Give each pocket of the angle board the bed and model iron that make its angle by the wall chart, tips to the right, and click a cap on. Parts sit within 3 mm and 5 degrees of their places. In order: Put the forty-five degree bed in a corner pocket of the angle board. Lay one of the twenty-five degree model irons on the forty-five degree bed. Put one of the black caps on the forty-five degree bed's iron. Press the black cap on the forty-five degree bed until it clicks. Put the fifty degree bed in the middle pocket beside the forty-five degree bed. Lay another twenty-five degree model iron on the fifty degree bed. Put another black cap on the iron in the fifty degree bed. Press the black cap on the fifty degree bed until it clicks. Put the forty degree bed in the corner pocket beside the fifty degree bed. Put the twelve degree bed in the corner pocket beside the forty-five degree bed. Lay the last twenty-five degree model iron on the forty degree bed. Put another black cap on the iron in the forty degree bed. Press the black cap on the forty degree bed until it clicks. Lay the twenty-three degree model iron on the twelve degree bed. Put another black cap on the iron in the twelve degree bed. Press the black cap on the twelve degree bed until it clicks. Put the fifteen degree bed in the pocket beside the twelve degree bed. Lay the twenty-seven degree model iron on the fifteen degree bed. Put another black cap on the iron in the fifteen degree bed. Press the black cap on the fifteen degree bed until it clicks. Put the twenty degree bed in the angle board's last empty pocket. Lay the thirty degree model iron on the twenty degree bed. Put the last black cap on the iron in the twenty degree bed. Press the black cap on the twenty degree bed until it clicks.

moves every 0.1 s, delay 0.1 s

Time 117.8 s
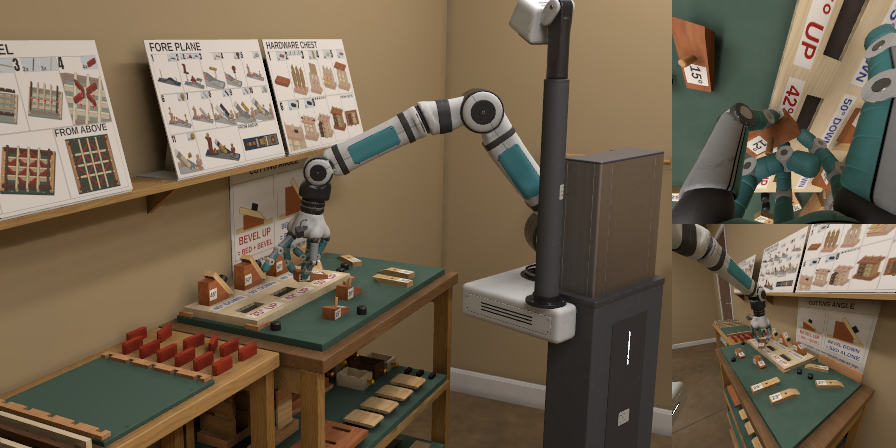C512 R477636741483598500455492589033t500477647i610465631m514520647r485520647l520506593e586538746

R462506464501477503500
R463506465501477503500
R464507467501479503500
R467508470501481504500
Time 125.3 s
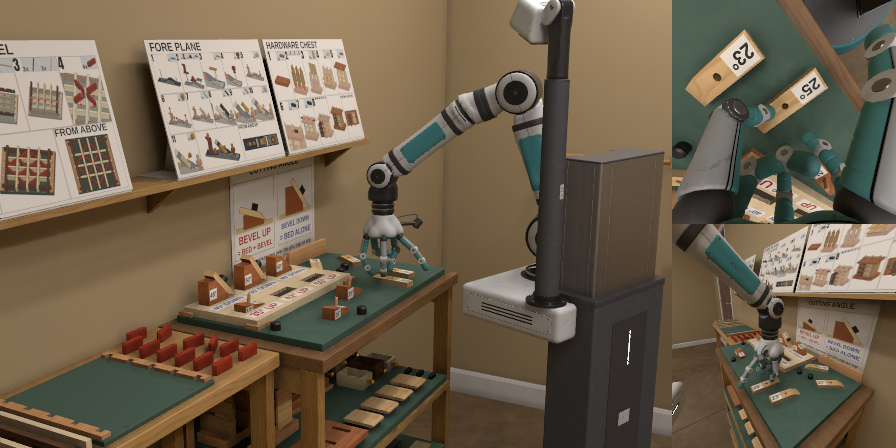C512 R532646784501600497442498419045t500469647i610465631m518525646r483525647l520506593e611528756

R506503503
R503502501
R502501501
R501500500500499500500
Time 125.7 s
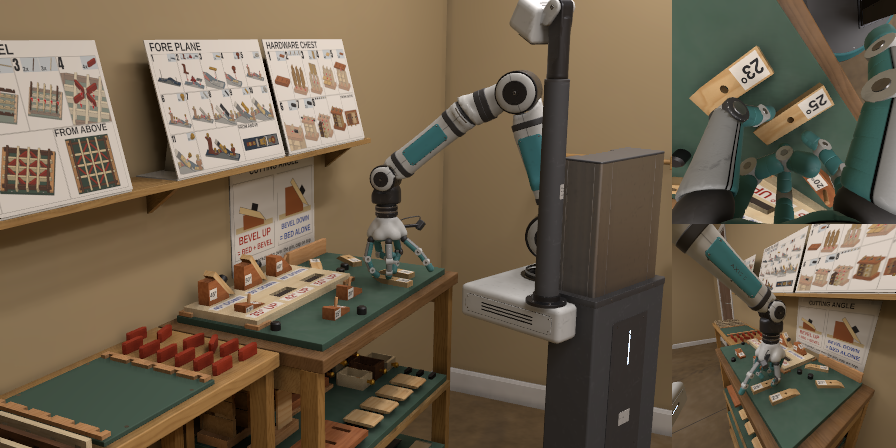C512 R534648786502600497445499417045t500469647i610465631m518525646r483525647l520506593e610528756

R501499500
R501499500
hold
hold
R502504499500501501500
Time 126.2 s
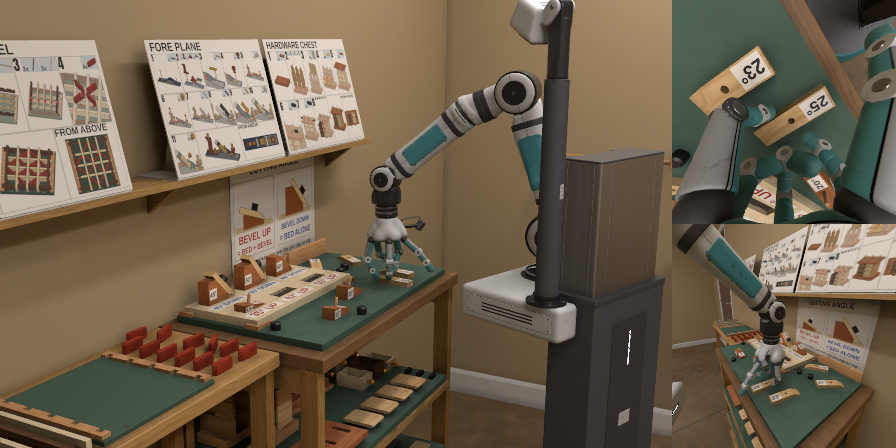C512 R534649786503600497445499416045t500469647i610465631m518525646r483525647l520506593e610528756

R502508499
R502507501
R503505502
R503502502
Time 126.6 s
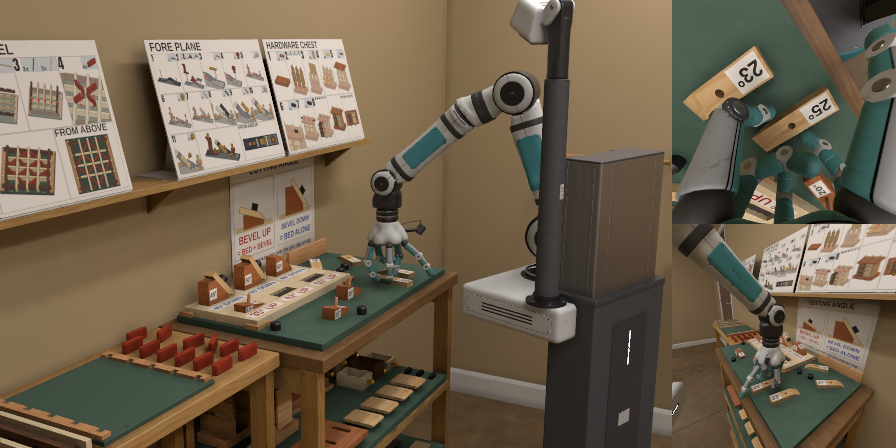C512 R534651786502600497445498417045t500469647i610465631m518525646r483525647l520506593e609529757

hold
hold
hold
Rt500512500
hold
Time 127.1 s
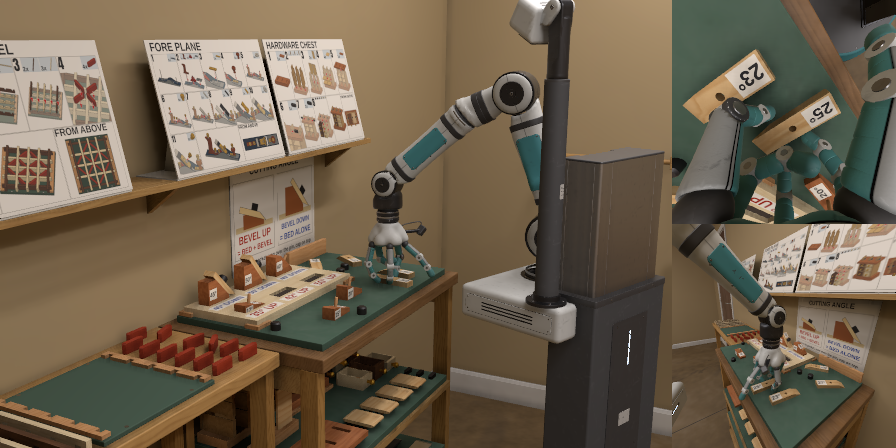C512 R535652787502600497445498417045t500470647i610465631m518525646r483525647l520506593e609529757

Rt500513499
Rt500506499
Rt500505499r499500499
Rt500506499
Rt500508499m499498501r499498498
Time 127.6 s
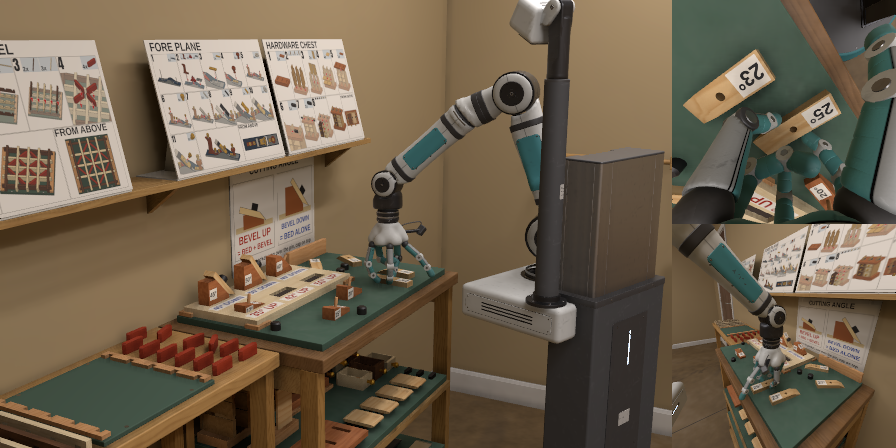C512 R535652787502600497445498417038t500482647i610465631m518525646r482526647l520506593e609529757

Rt500509498r499497498
Rt500508497m499495500r499495498
Rt500507495m499493498r500493498
Rt500505494m499491497r501491498
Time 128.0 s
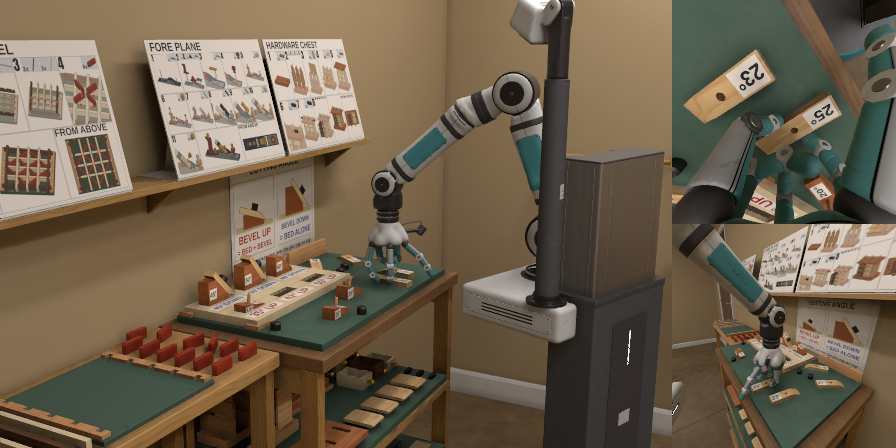C512 R535652787502600497445498417037t500485648i610465631m518527648r481527646l520506593e609529757

hold
hold
R501496500
R501493500
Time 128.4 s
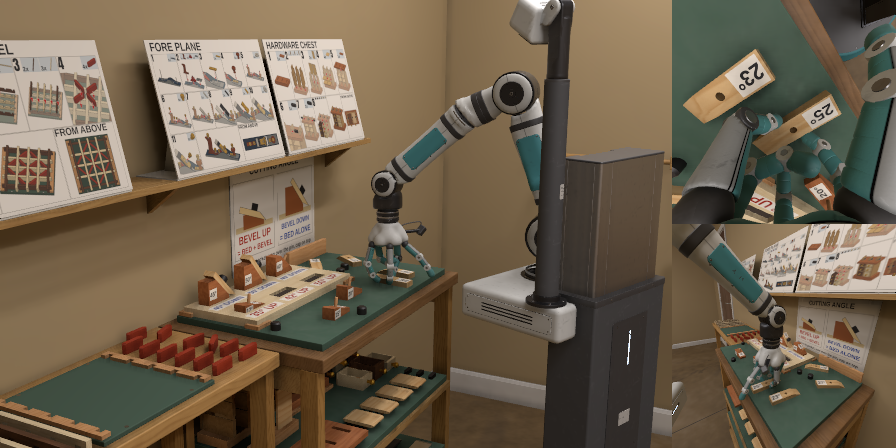C512 R535652787502600497445498417036t500483646i610465631m518525647r481524646l520506593e609529757

R501489500
R501488500
R501488500
R501490500
